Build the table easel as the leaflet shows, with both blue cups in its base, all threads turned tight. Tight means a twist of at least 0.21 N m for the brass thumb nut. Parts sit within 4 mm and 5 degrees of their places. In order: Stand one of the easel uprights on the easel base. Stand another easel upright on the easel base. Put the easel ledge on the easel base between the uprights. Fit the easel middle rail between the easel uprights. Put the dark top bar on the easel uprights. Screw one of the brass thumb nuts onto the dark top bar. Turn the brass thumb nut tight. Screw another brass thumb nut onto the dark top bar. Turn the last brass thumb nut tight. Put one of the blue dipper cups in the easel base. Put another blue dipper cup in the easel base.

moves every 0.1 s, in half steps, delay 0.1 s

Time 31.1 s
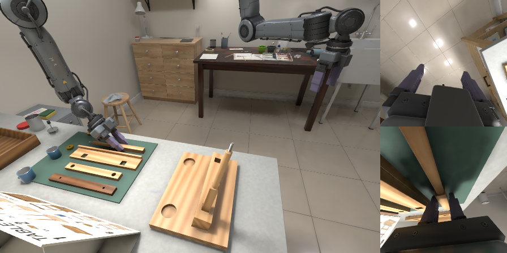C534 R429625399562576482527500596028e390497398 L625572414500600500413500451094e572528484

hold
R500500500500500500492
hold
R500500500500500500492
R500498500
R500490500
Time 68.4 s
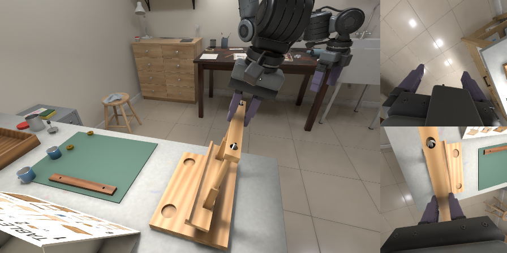C534 R528561342478597507407477528027e485452354 L625572414500600500413500451094e571528483

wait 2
R496510503
R496506503
R499500502
R502494501
R504492500
R503492499
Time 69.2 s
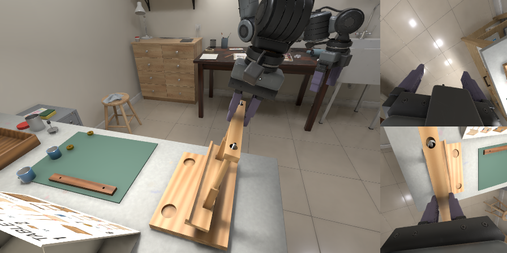C534 R528560343478597507407477528027e484451354 L625572414500600500413500451094e571528483

hold
R500498500
hold
hold
R498502499
R498506499
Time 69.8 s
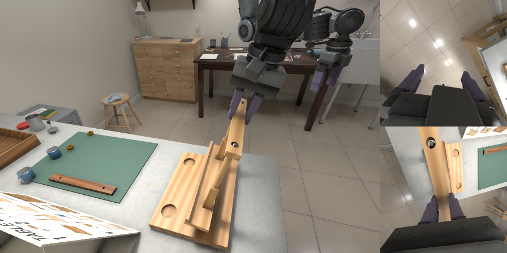C534 R529559342478597507407477528027e485451353 L625572414500600500413500451094e571528483

R497510501
R497514501498500499500
R497512501
R497510501
hold
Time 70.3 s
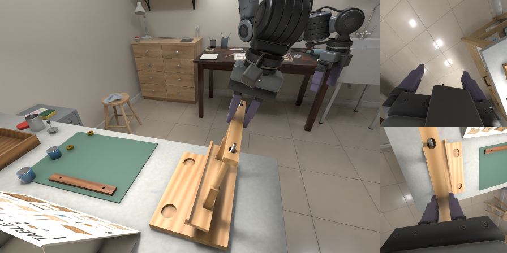C534 R528562343478597507407477528027e484453353 L625572414500600500413500451094e571528483

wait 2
R500500500
R500496500
R502492501
R502490501
hold
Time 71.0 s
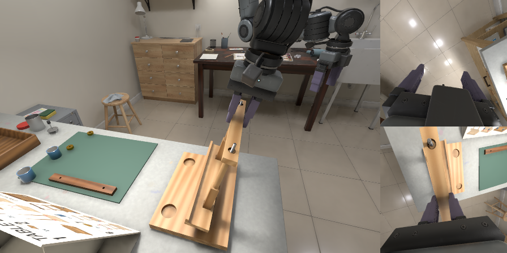C534 R528561343478597506407477528027e484452353 L625572414500600500413500451094e571528483

hold
hold
hold
R499502497503500499500
R498506495
R497508494
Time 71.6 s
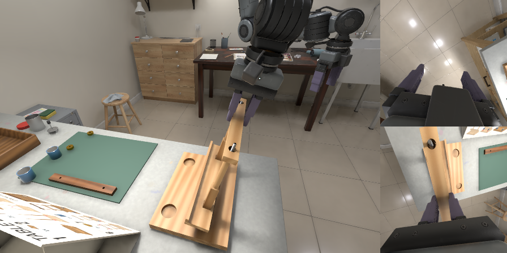C534 R528561342478597507407477528027e484452353 L625572414500600500413500451094e571528483

R497508498
R497510498
R496512500
R495516502500500500500
R495516502
